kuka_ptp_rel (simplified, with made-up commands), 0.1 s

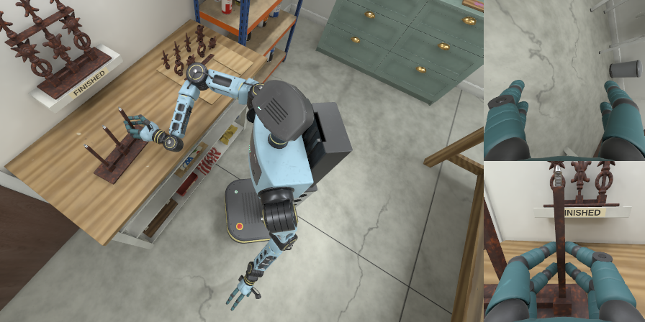R joints 88 37 -113 104 -2 -101 -156, 619 -253 966, 84 -55 -1, -55 -84 0, 5, tips 19 -15 130, 19 6 130, -19 6 130, -19 -15 130. L joints -19 4 29 49 58 12 129, 196 517 426, 41 59 -70, 69 30 66, 112, tips 19 66 131, 19 -66 131, -19 -66 131, -19 66 131. Torso joints 620. Base. Camera 259 367 1827, -11 -42 -90, -99 11 7

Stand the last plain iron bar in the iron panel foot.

R: GRIP(0.0)
